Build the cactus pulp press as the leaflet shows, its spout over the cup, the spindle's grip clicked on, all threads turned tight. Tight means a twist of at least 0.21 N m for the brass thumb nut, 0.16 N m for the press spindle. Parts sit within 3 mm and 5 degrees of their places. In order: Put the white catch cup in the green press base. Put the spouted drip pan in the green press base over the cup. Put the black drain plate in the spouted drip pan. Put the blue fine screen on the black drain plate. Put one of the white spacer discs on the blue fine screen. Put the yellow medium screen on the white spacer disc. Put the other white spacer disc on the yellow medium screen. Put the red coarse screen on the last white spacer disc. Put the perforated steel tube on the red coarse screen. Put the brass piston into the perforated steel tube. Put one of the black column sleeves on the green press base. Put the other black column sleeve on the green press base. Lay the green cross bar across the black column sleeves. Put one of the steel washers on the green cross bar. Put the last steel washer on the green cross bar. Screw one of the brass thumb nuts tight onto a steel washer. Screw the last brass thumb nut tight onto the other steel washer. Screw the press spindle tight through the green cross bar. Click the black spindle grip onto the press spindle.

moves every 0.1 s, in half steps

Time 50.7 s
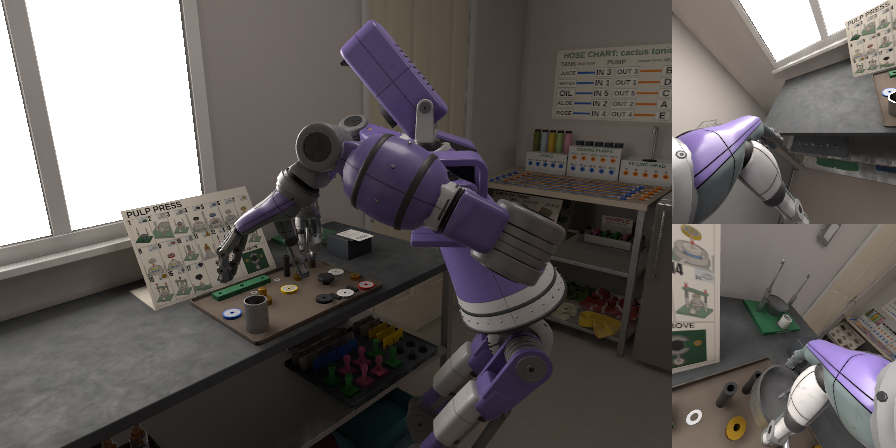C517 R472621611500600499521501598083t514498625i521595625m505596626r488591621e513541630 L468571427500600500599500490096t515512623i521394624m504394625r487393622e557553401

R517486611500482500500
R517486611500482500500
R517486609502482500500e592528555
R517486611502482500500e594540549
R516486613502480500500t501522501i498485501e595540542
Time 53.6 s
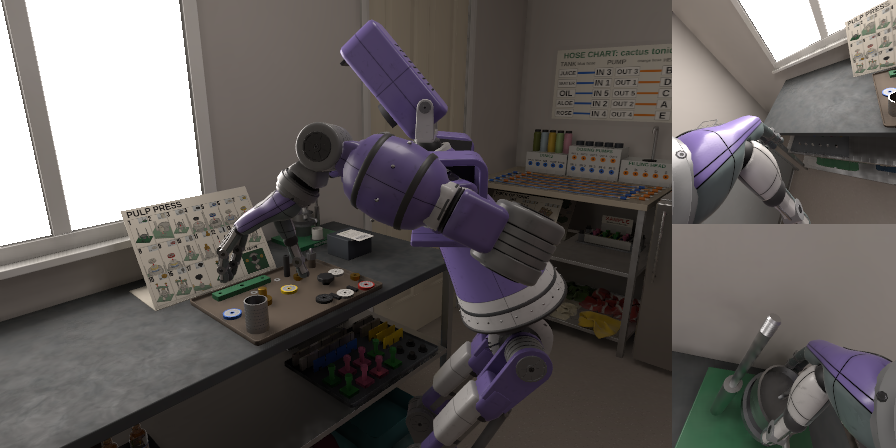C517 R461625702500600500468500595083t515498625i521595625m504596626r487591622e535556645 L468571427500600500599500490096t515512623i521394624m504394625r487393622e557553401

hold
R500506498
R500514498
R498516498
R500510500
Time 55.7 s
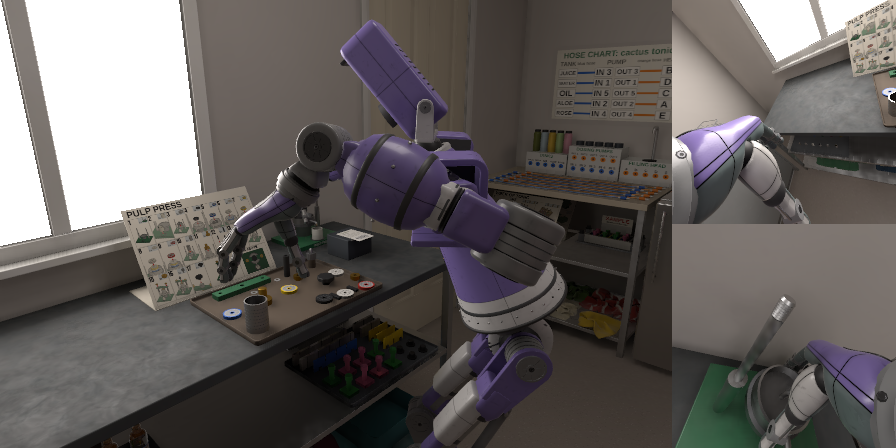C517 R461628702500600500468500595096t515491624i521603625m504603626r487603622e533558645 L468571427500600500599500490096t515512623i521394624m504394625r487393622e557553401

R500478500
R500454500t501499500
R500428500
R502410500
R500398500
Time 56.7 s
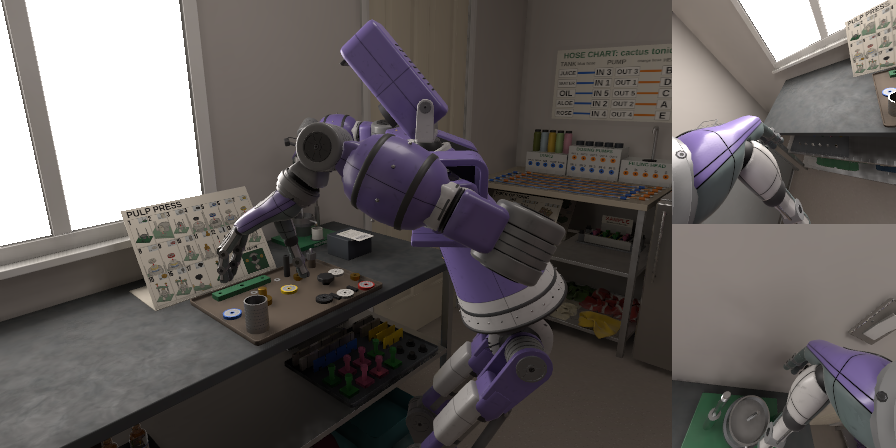C517 R461589702500600500468500595096t516491624i521602626m504603626r487603622e538544645 L468571426500600500599500490096t515512623i521394624m504394625r487393622e557553401

R500460500
R498476500
R498490500
hold
hold
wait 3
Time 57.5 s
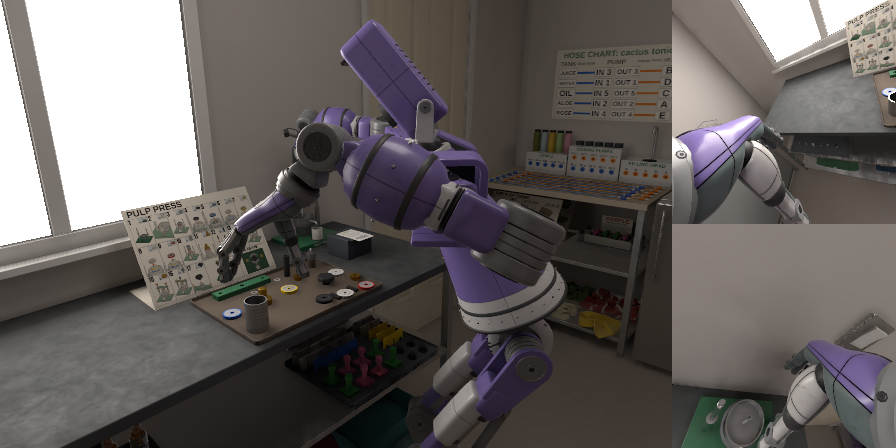C517 R461583702500600500468500595096t516491624i521602626m504603626r487603622e537542645 L468571427500600500599500490096t515512623i521394624m504394625r487393622e557553401

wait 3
Rt500499500i501502500m500501500r500493500
Rt500498500i502503499m501502500r500466495
Rt500498499i502503499m502503500r502440469
R500500502t500498499i502503499r503447450
Rr503471454
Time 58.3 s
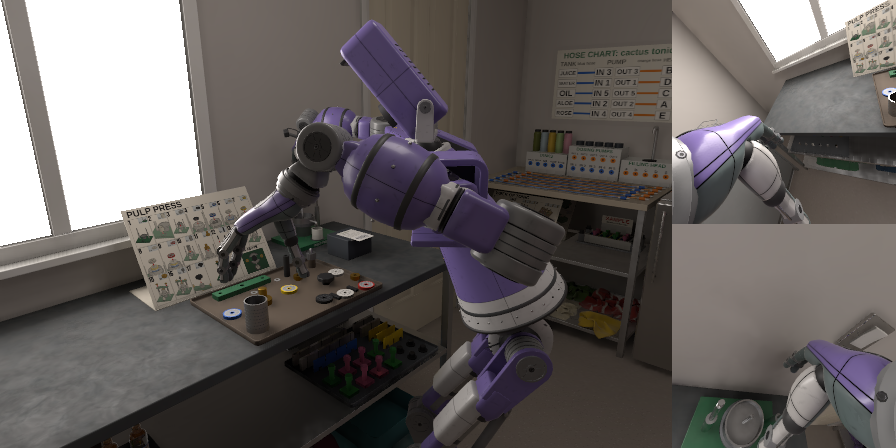C517 R461583702500600500468500595096t516488623i523605624m506606626r489541584e537542645 L468571426500600500599500490096t515512623i521394624m504394625r487393622e557553401

R500500500r501494474
Rr500499492
Rr500500495
R502502498t499509502i500493502m500497500
R503506486t499515502i500487502m500491500r500501497e514492503
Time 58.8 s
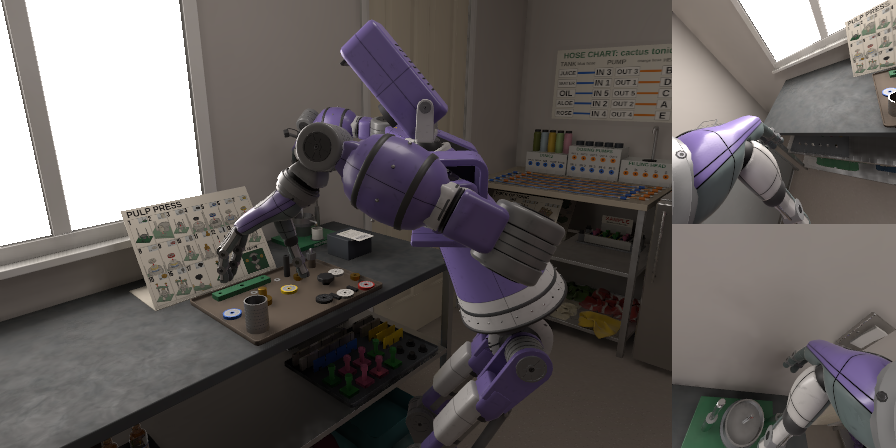C517 R462583702500600500469500595096t515492624i524603625m506605626r490540567e537542645 L468571427500600500599500490096t515512623i521394624m504394625r487393622e557553401

R505512467t500517502i500485501m500489500e527494507
R510518445t500512500i500489500m500489500e542504514
R514526424500502500500t500510500i500492499m500489500e546516517
R515530410500502500500t500504500i500497500m500488500e542516514
R518538400500502498500t500503500i500496500m500495500e535510508
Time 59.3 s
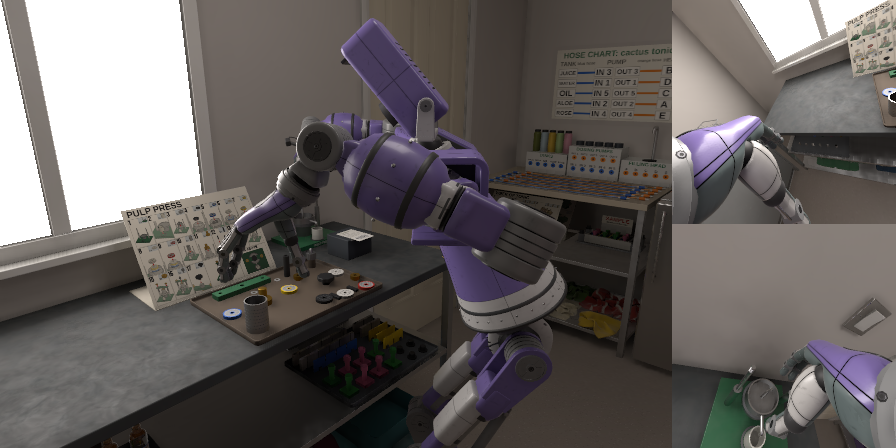C517 R465590683500600501470499595063t515509625i524587626m506586626r490540566e547544648 L468571427500600500600500490096t515512623i521394624m504394625r487393622e557552400

R519540393500502498500i500496500m500495500e527512507
R517536396498502500500t500504500i500498500m500500499
R517536396498502500500t500512499i500495500m500495499r500500498
R519540393498502498500t500502500i500499500m500498500r500499500
R517538394498502498500t500497500m500499501r500500501
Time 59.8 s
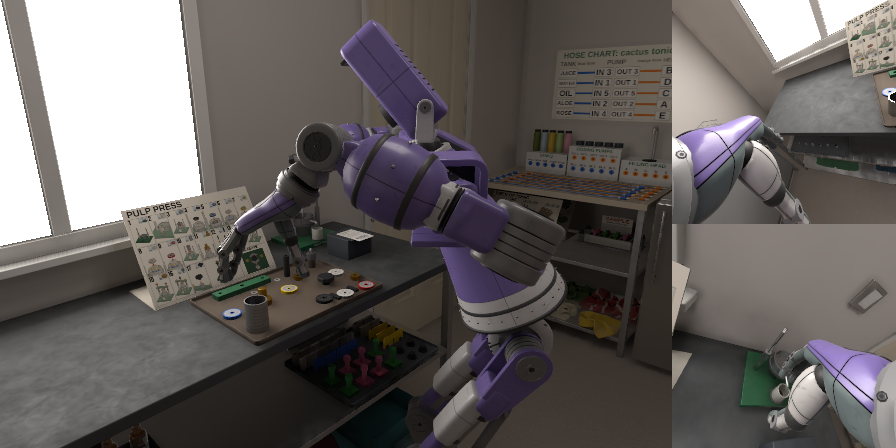C517 R470600656500600501471499596051t515516624i524582626m506582625r490540565e551547649 L468571427500600500599500490096t515512623i521394624m504394625r487393622e556553401

R517536396498502498500
R517538394498504498500i500501500m500501500e469492493
R517538394e461486490
R517538396
R517538396500502498500
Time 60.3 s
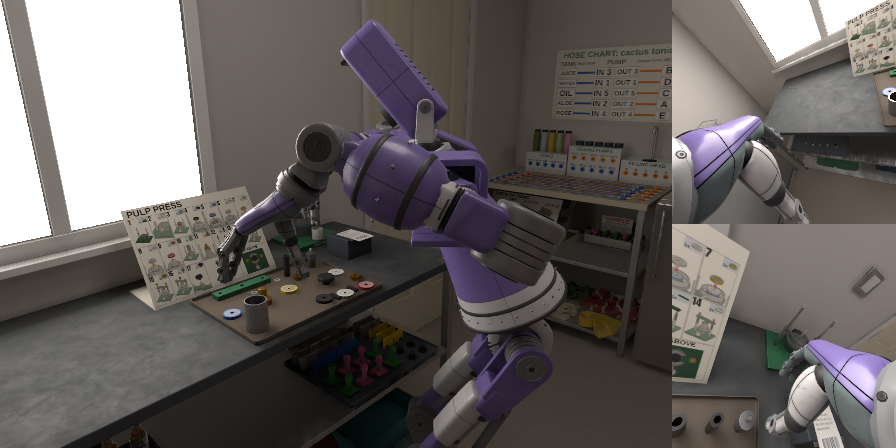C517 R475610628500600501473499596058t515510625i524583626m506583625r490540566e543546647 L468571426500600500599500490096t515512623i521394624m504394625r487393622e557553401

R518536398
R517538396498502500500
R517538396498502500500
R517538396e413504453
R517538394498502498500
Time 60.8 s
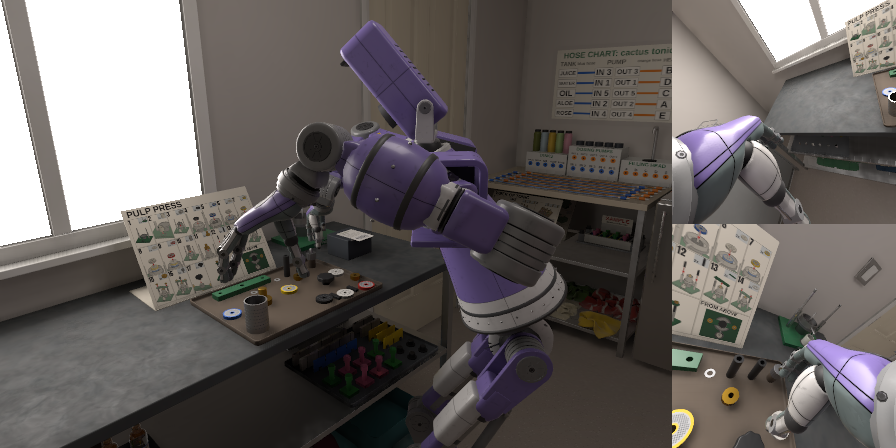C517 R479620600500600501475499597058t515510625i524583626m506584625r490540566e522546638 L468571427500600500599500490096t515512623i521394624m504394625r487393622e556553401

R517536396498504500500
R517536396e409504417
R520538397500502498500e412500405
R516534404500502498500e423498401
R517532410e439514412
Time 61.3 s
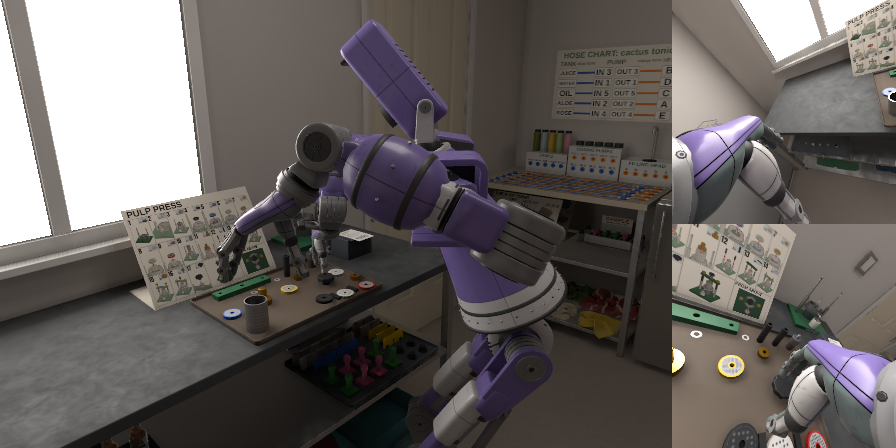C517 R484629574500600501477499597058t515510625i524583626m506584625r490540566e499548616 L468571426500600500600500490096t515512623i521394624m504394625r487393622e556553401

R513524430498502500500e459518432
R510520445
R504512465502502500500
R502506482e489500469
R501502494502500502500e494492483
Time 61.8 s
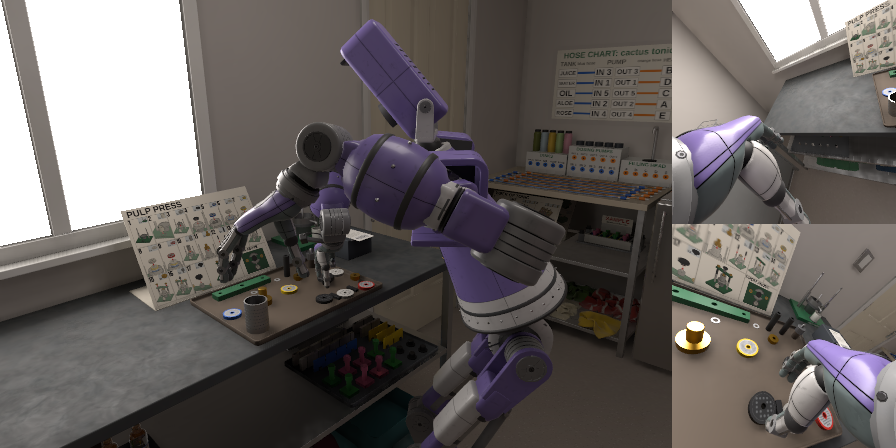C517 R486633563500600502479498598058t515510625i524583626m506584625r490540566e491552602 L468570426500600500599500490096t515512623i521394624m504394625r487393622e557552401

hold
hold
hold
hold
R498516500
R496534498
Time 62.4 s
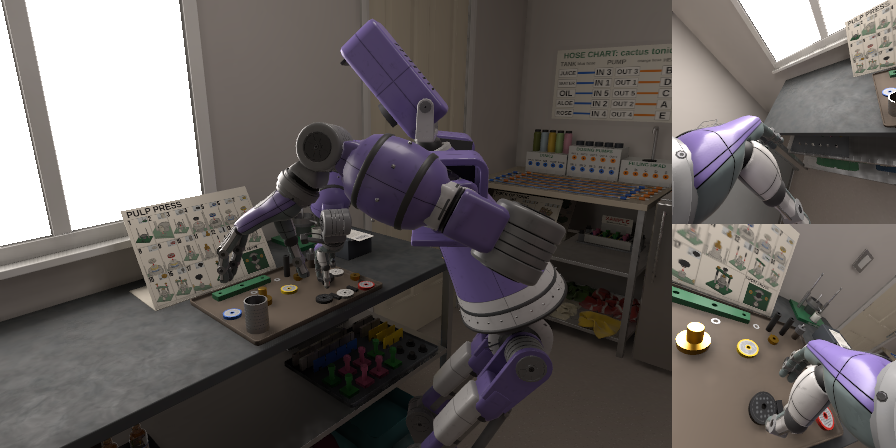C517 R486634563499600502479498598058t515510625i524583626m506584625r490540566e491552601 L468570426500600500599500490096t515512623i521394624m504394625r487393622e557552401

R496546498
R498546500
R500542500
R502534500
R502524500
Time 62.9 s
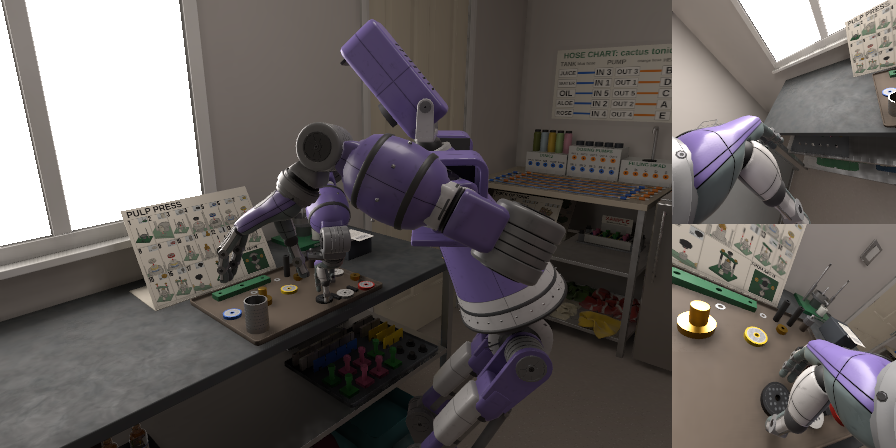C517 R486645563500600502479498598058t515510625i524583626m506584625r490540566e490560599 L468571427500600500599500490096t515512623i521394624m504394625r487393622e557552401

R500514500
hold
R500506500500500498500
hold
hold
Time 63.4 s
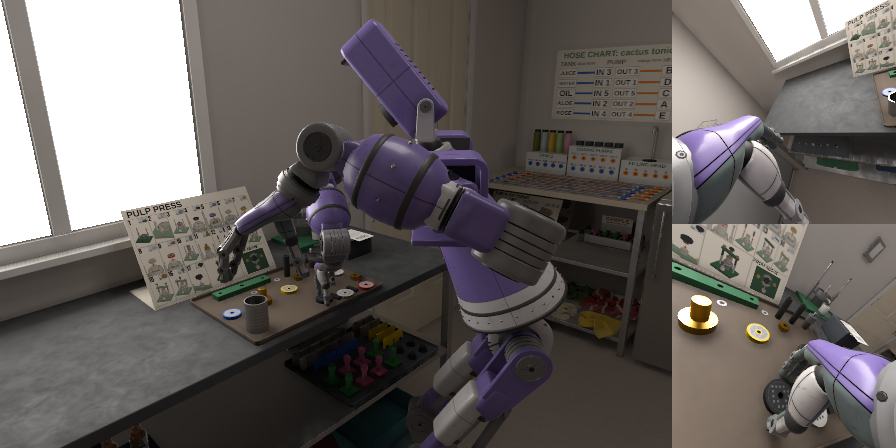C517 R485646563500600501479499598058t515510624i524583626m506584625r490540566e490560599 L469571427500600500599500490096t515512623i521394624m504394625r487393622e557552401

Rt501503500i500498500m500497500
Rt501505500i500495500m500495500
hold
Ri500495500m500495500
Rt500505500i500495500m500495500
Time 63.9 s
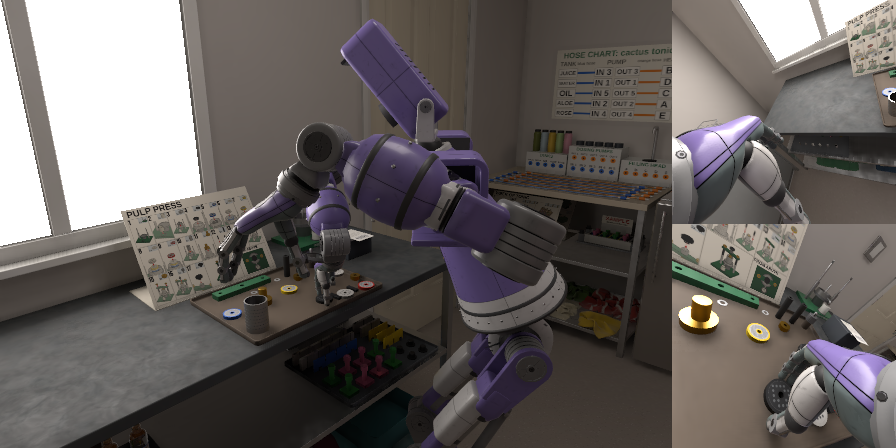C517 R485646562500600501479499598051t515511624i524578626m506578625r490540566e490560599 L469571426500600500599500490096t515512623i521394624m504394625r487393622e557552401

Ri500494500m500495500
Rt501500500i500494500m500495500
Ri500494500m500495500
Ri500494500m500495500
Ri500494500m500495500
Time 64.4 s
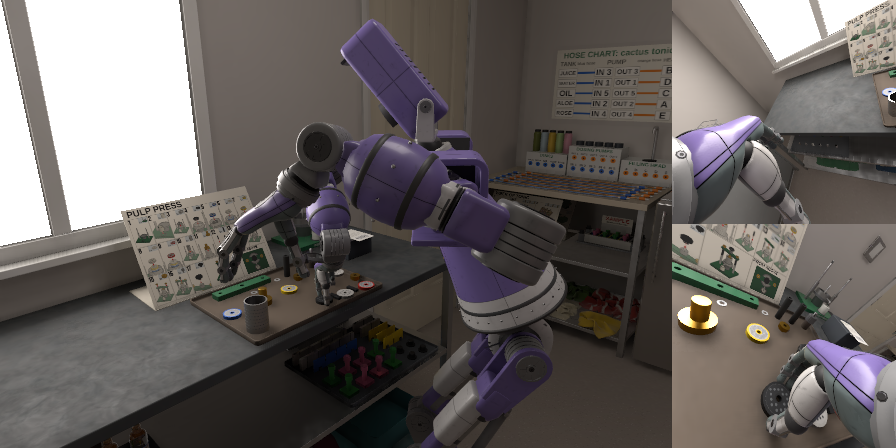C517 R485646563500600501479499598045t515510624i524570626m506570625r490540566e490560599 L469570427500600500599500490096t515512623i521394624m504394625r487393622e557552401

Ri500493500m500495500
Ri500493500m500495500
Ri500495499m500500499
Rt500508500m500499499r500500499
Rt500510500m500498499r500500497
Ri499496499
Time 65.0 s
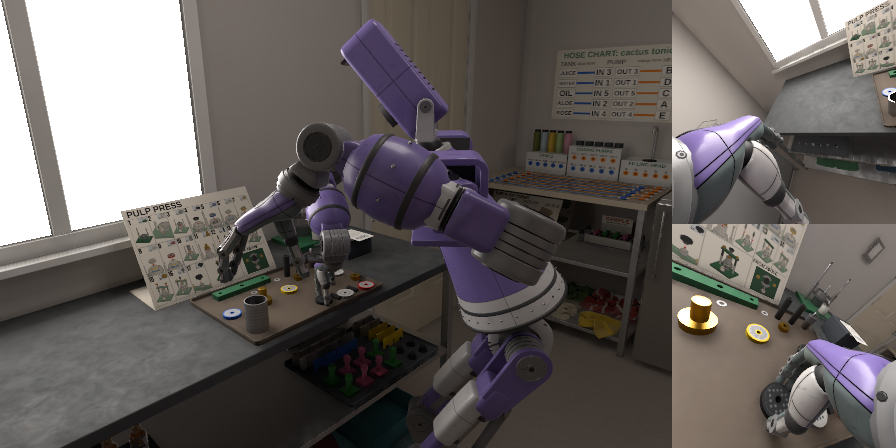C517 R485646563500600501479498598042t514511624i525567626m506568625r490540565e490560599 L469571426500600500599500490096t515512623i521394624m504394625r487393622e557552401

Rr500500497
Ri499495499m500497499r500500497
hold
R500502502t501508500r500500497
R500488502
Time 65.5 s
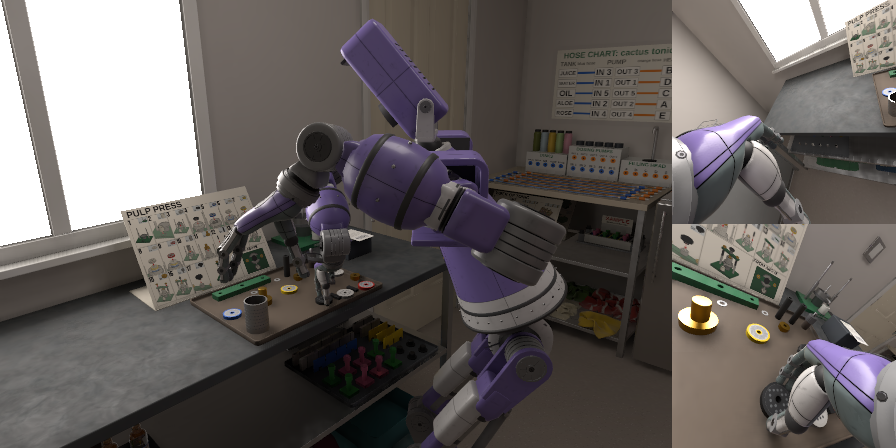C517 R485646563500600501479499598041t514511625i524567626m506567625r490541561e490560599 L469571426500600500599500490096t515512623i521394624m504394625r487393622e557552400

R502470502
R500456500t501506499i499496499r500501499
R500448500r500501500
R500446500
R500450500m500498500r500500501
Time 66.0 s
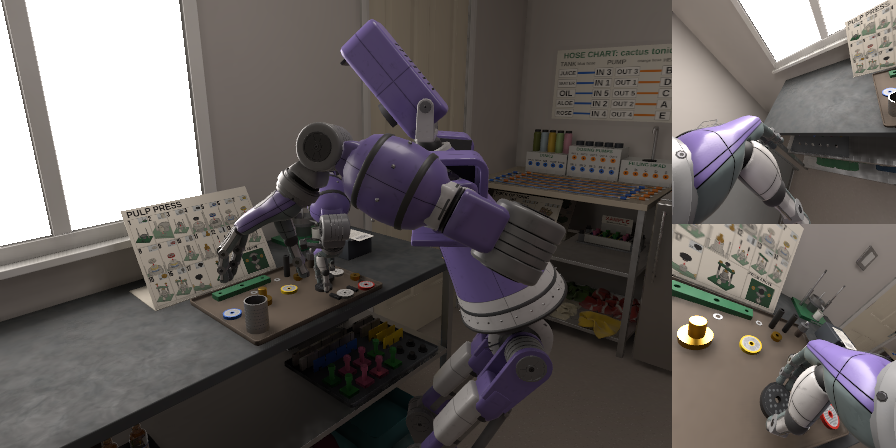C517 R485635563500600502479498598042t515511624i524567626m506567625r490541560e491553601 L468570426500600500599500490096t515512623i521394624m504394625r487393622e557552400

R500464500e502464500
R500478500e501468492
R500488498e500478496
hold
hold
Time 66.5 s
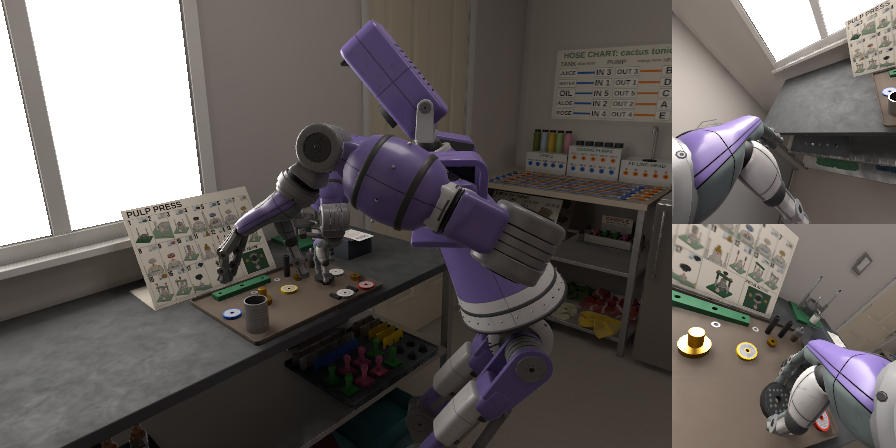C517 R486630563500600502479498598042t515511624i524567626m506567626r490541560e491547601 L468571427500600500599500490096t515512623i521394624m504394625r487393622e556553401

hold
hold
R498498518498500500500
R494494539
R489488566498500500500
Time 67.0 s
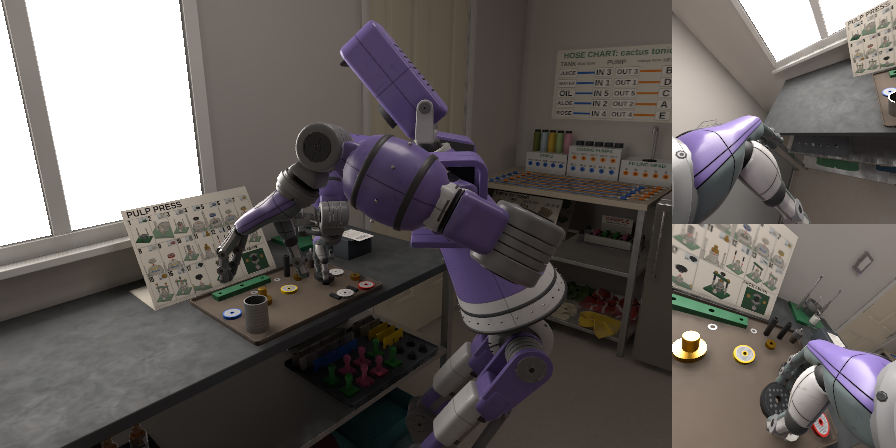C517 R485629566500600501479499598042t515511624i524567626m506567626r490541560e493546605 L468571426500600500599500490096t515512623i521394624m504394625r487393622e556553401

R485484584
R484482598
R482480602
R483480604t501508500m500497499e577476581
R483480606t501507500e580482572
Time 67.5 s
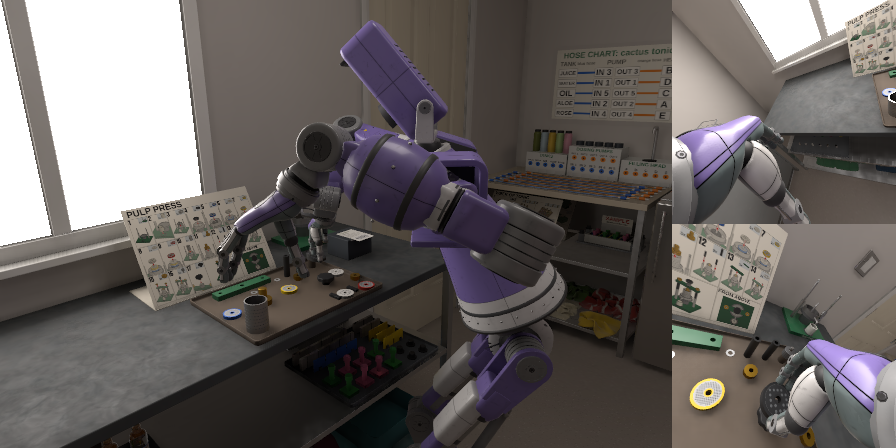C517 R480624592500600500479500598042t515511624i524567626m506567626r490541560e510540627 L468570427500600500599500490096t515512623i521394624m504394625r487393622e557553401

R483480606e586500572
R483482606e587520567
R483480606t501508500e589532561
R483480606r500500499
R483480606i499495499
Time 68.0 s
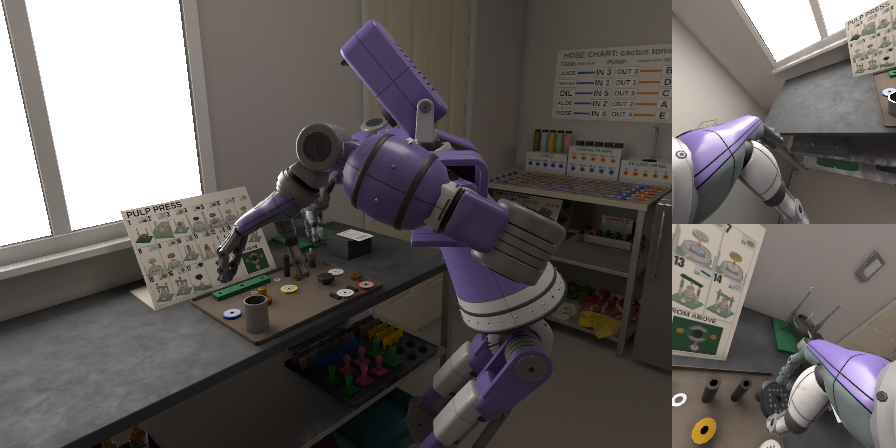C517 R476619620500600500479500598041t515511624i524567626m506567626r490541560e533544643 L468571427500600500599500490096t515512623i521394624m504394625r487393622e557553401

R481478607i499496499e565522529
R481480609e557522522
R483482608e548512515
R481478609i500495499e533504509
R483480606m500497498
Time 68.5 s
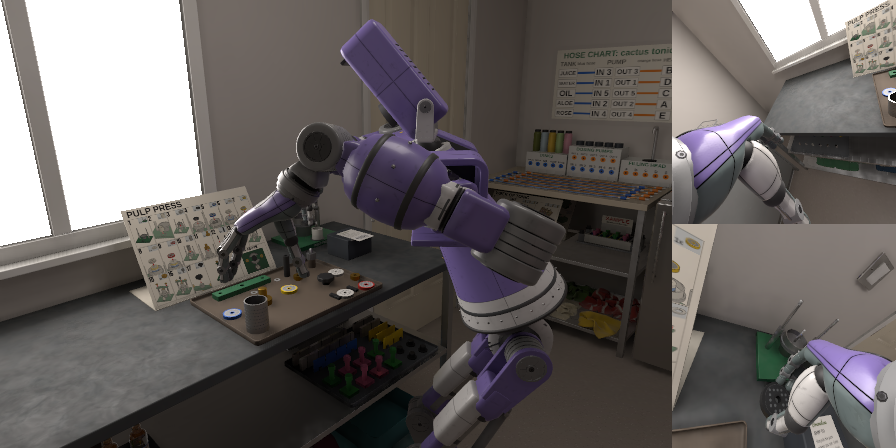C517 R471613649500600500479500598041t515511625i524567626m506567626r490541559e546548648 L468571427500600500599500490096t515512623i521394624m504394625r487393622e557553401

R483480606
R483480604
R481478607
R481480605
R479480605
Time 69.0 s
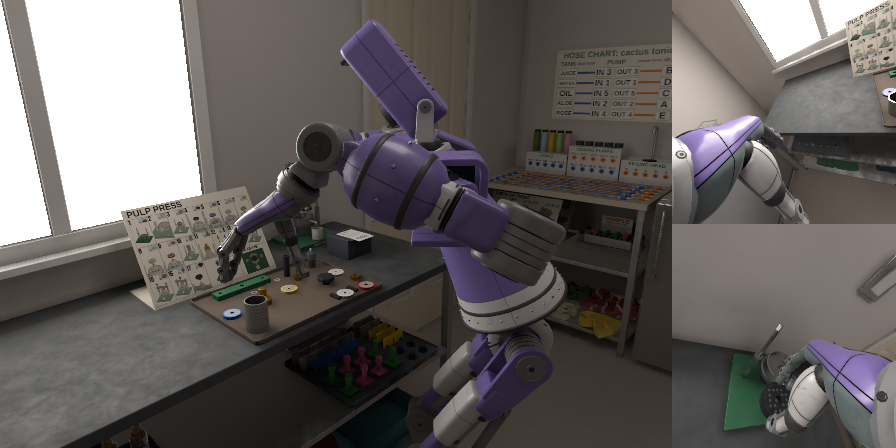C517 R466608677500600500479501598041t515511625i524567626m506567624r490541559e547548649 L468570427500600500599500490096t515512623i521394624m504394625r487393622e557553401

R480480603e465490488
R482482594
R483486586
R486504564
R488520543
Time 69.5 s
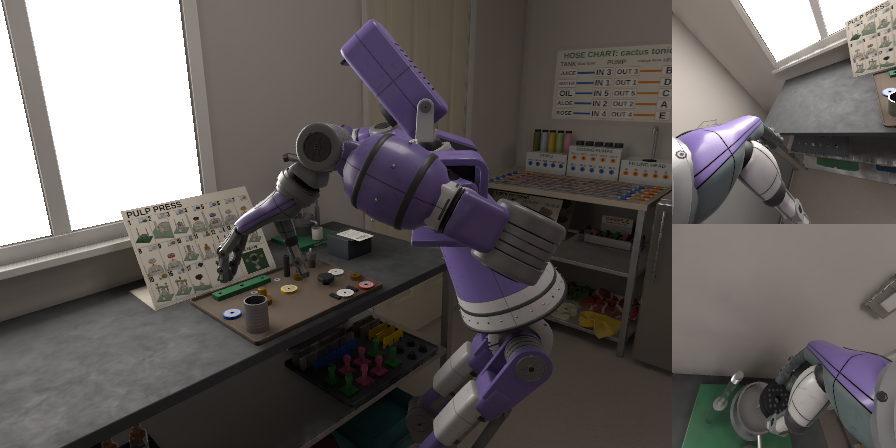C517 R463605702500600500479500598041t515511625i524567626m506567624r490541559e536548646 L468571427500600500599500490096t515512623i521394624m504394625r487393622e557552401

R492526521
R495520507
R498510500t500507499i499496499m501498500
R498504500
Rr500500501
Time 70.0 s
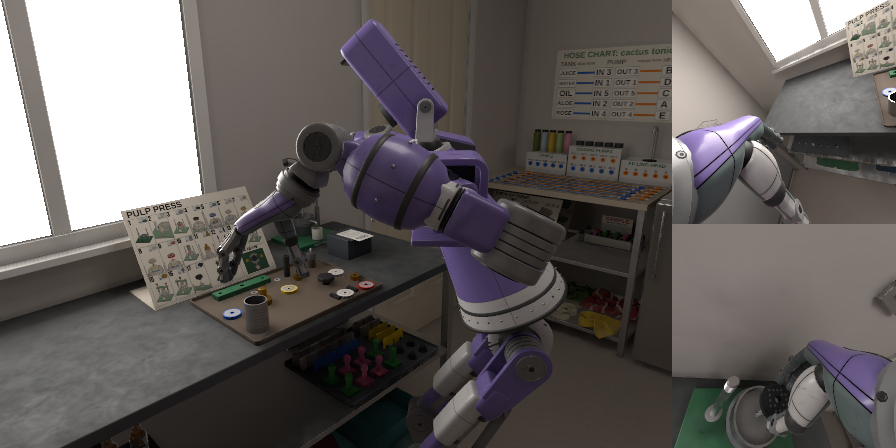C517 R462609705500600500479500598041t515511624i524567626m507567625r490541559e533550645 L468571426500600500599500490096t515512623i521394624m504394625r487393622e557552401

hold
hold
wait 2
R502508498
R504514498
R504516500
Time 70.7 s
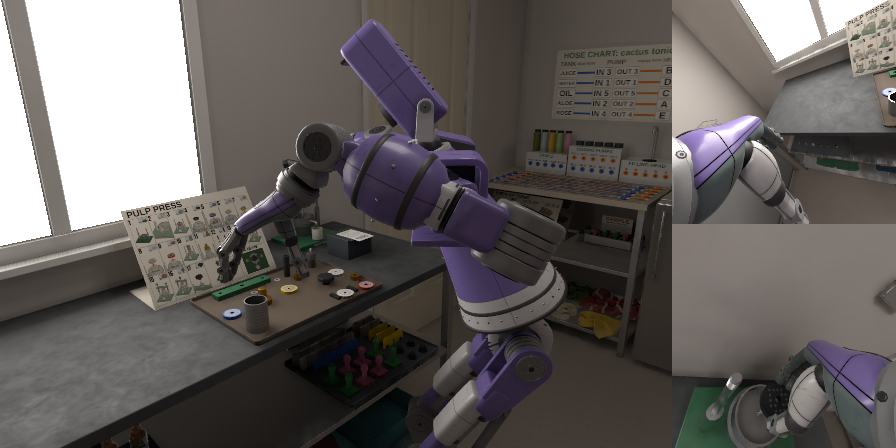C517 R462611704500600500479500598041t515511624i524567626m507567625r490541560e534550645 L468571426500600500599500490096t515512623i521394624m504394625r487393622e557552401

R502514500
R500512500
R500510500
hold
hold
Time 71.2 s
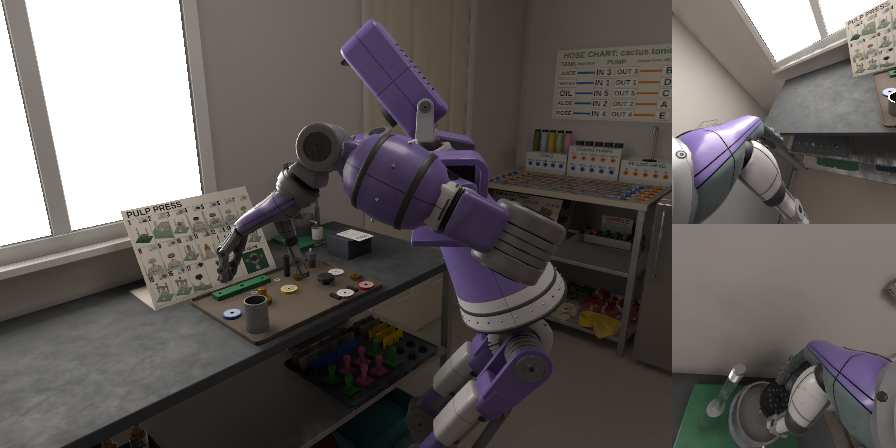C517 R462613704500600500479500598041t515511624i524567626m507567625r490541560e534552645 L468571427500600500599500490096t515512623i521394624m504394625r487393622e557552401

hold
hold
R500520500
R500540500
R498548500
R498544500t502507500m499497499
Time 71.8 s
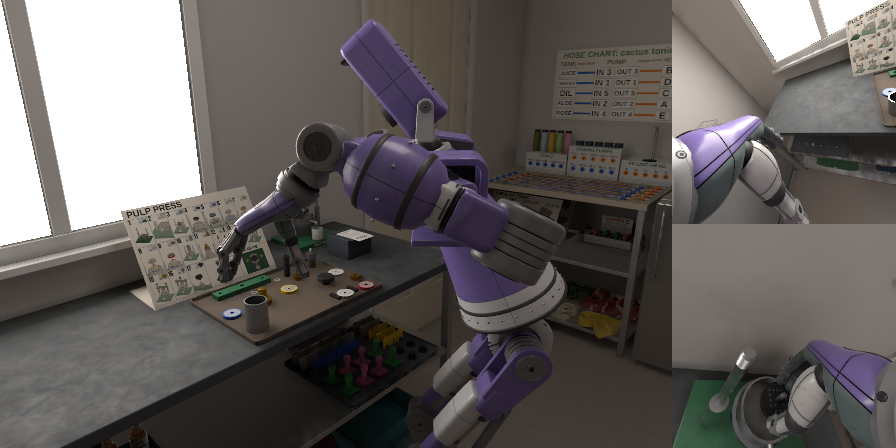C517 R462620704500600500479500598041t515511624i524567626m507567625r490541560e532554644 L468571427500600500599500490096t515512623i521394624m504394625r487393622e557552401

R500534500
R500520500
hold
hold
hold
hold
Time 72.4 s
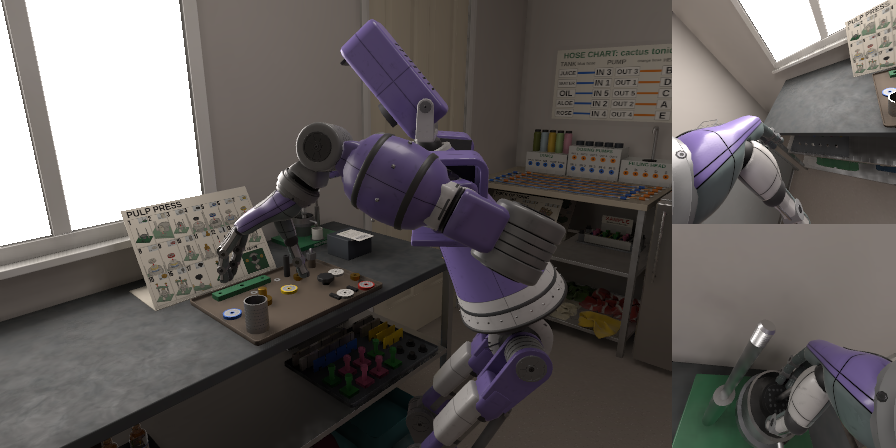C517 R462625704500600500479500598041t515511624i524567626m506567625r490541560e531557644 L468571427500600500599500490096t515512623i521394624m504394625r487393622e557552401

hold
Rt500507500
R500498498
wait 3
Rt500503500i500498500m500499500
Rt500499500i500499500m500499500
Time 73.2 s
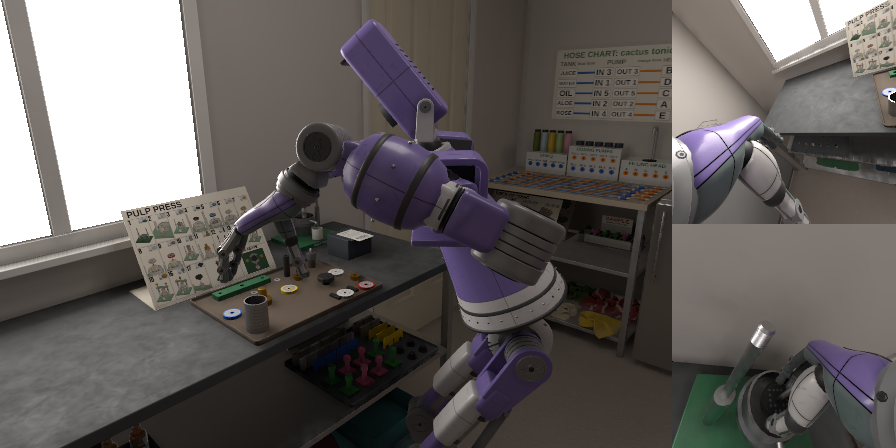C517 R462625704500600500479500598042t515511624i524568626m506567625r490541560e531556644 L468571427500600500599500490096t515512623i521394624m504394625r487393622e557552401

Ri500501500m500501500
Rt500498500i500502500m500502500
Rt500498500i500503500m500503500
Rt500497500i500503500m500503500
Rt500499500i500508500m500509500r500499502
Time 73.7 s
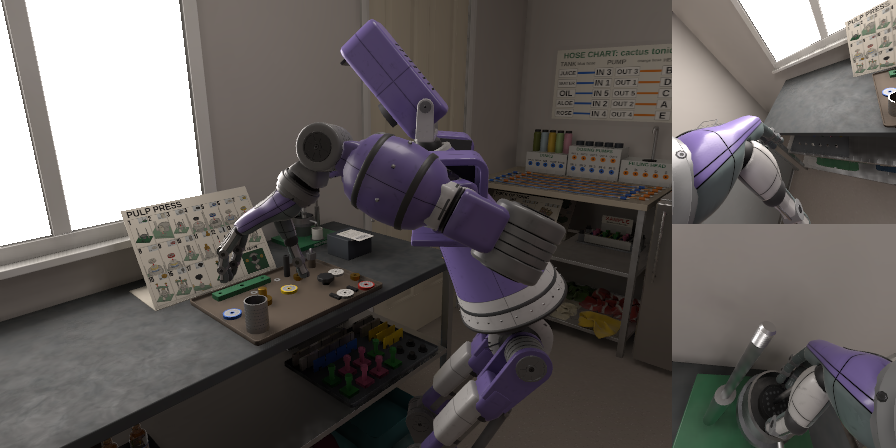C517 R462625704500600500479500598047t515508624i524571626m506570625r490541560e531556644 L468571426500600500599500490096t515512623i521394624m504394625r487393622e557552400

Rt500502500i499509499r500499504
Rt500504500i499507499m500507500r500499504
Rt500505500m501506500r500500503
R500490502i500503500
R500470502t500503500m501504500
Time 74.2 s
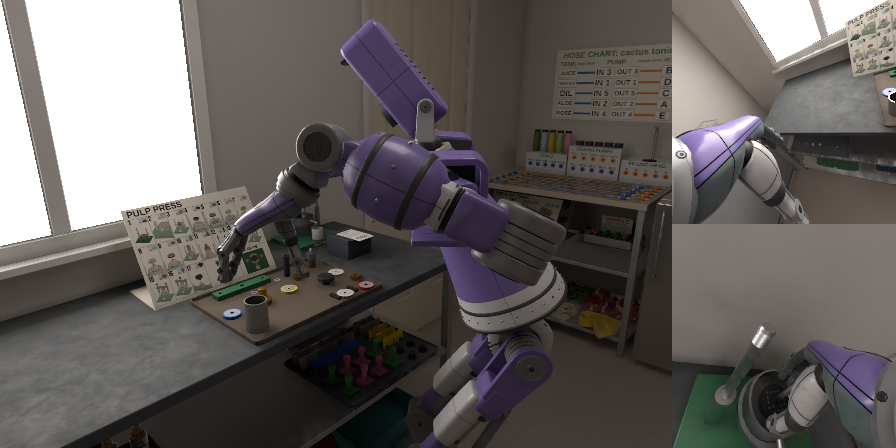C517 R462624704500600500479500598051t515512624i523579625m506578625r490540565e532556644 L468571426500600500599500490096t515512623i521394624m504394625r487393622e557552400

R500448502
R500434500t500502500i500499500m500500501
R501434488m499499500r500500501
R503446470500496498500
R506464445500494498500t500496500i500504500m500503500e539474512
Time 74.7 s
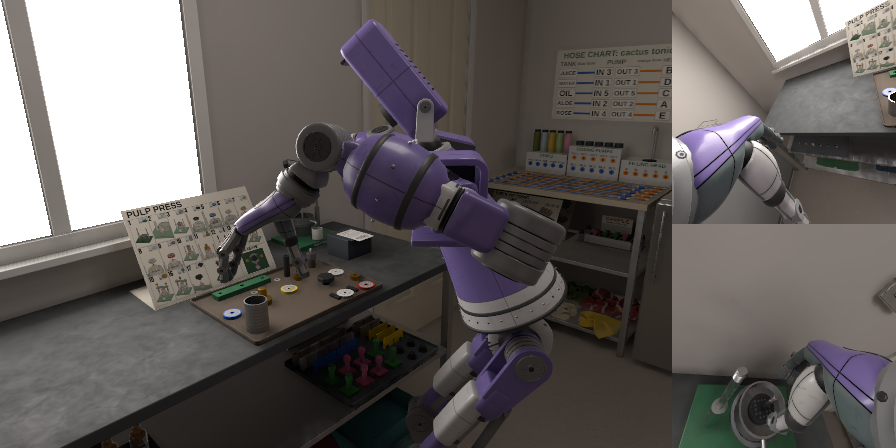C517 R462609701500600500478500597050t515514624i524579625m506579625r490540566e537550646 L468571426500600500599500490096t515512623i521394624m504394625r487393622e557552401

R508486423498494500500e546482513 Le502494502
R510498404498492500500e546492513
R513504394500490498500e541500512 Le496506500
R511496390500490500500
R511504388498492498500
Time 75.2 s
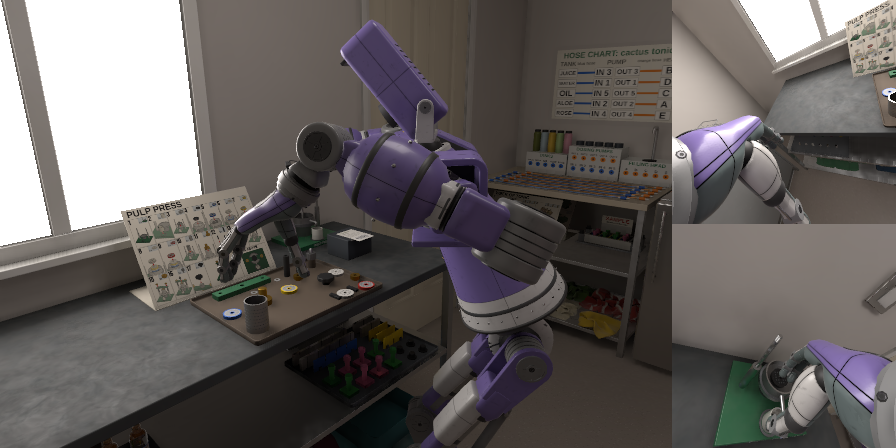C517 R465607677500600501470499595057t515510624i524583625m507583625r490540566e548547649 L468570427500600500599500490096t515512623i521394624m504394625r487393622e557552401

R507504391498492498500
R503506389498490498500
R495510390498490500500
R485514391498490500500e463488490
R477518392498490498500e446482483
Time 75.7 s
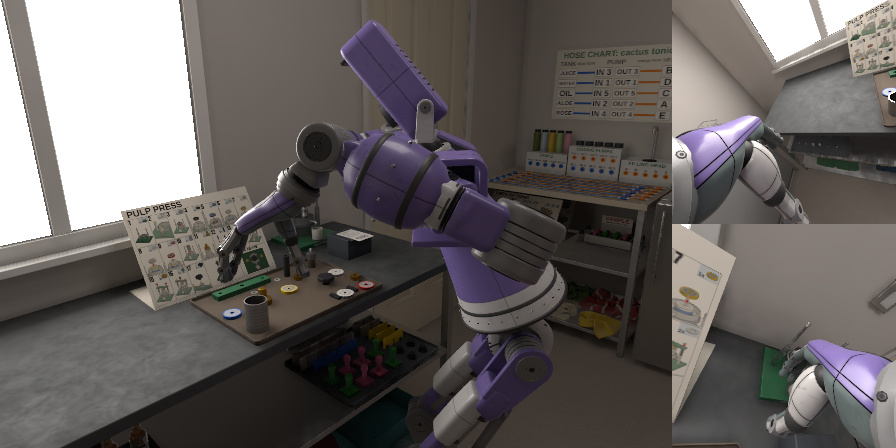C517 R465608648499600501462499593058t515510624i524583625m507583625r490540566e545547648 L469570427500600500599500490096t515512623i521394624m504394625r487393622e557552401

R469520397498490498500e433482477
R463522399498490498500
R461524399498490500500
R459524400500490500500
R460522402500490500500
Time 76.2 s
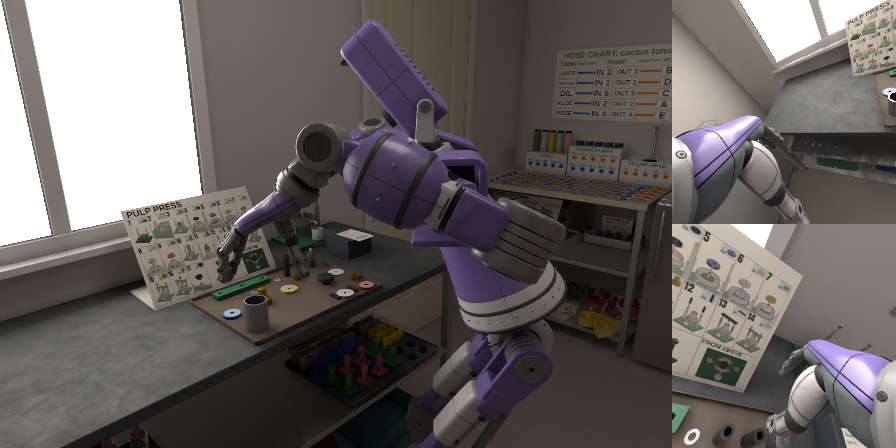C517 R455614621500600501454500589058t515510624i524583625m507583625r490540566e526544640 L468571427500600500599500490096t515512623i521394624m504394625r487393622e557552401

R460522402498490500500e422498448
R462522401498490500500
R459524400500490500500
R459524400500490500500
R460522402498490500500
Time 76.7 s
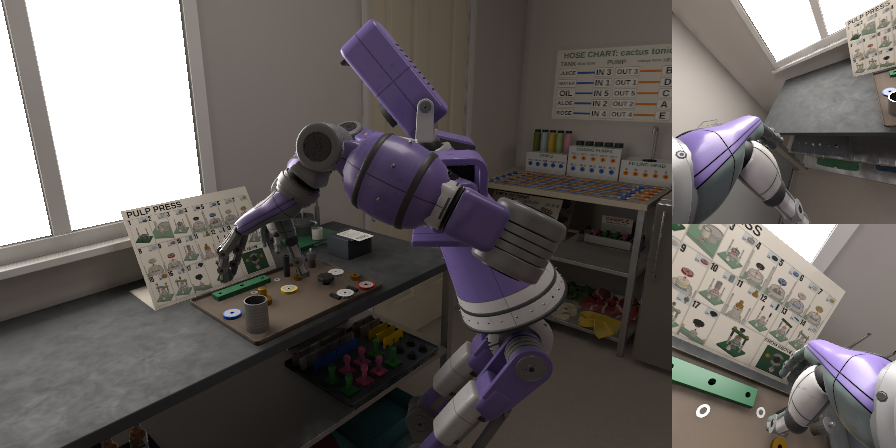C517 R446620597501600501447500585058t515510624i524583625m507583625r490540566e506545625 L468571427500600500599500490096t515512623i521394624m504394625r487393622e557552401

R462522401498490500500
R461522399500490502500
R462522401500490502500
R460524402500490500500
R460522402500490500500e461520412
